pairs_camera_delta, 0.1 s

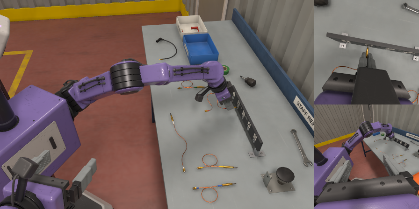R -182 119 544, 23 -38 90, 97 13 -19, 94. L 298 5 1099, 49 59 64, 11 68 -72, 7. Camera 819, -1 -73 -69

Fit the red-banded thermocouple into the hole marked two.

R: position x=+0 y=+0 z=+0 | L: position x=+10 y=-1 z=+1 rotation rx=+0.0 ry=+0.1 rz=-0.1 grip=-7
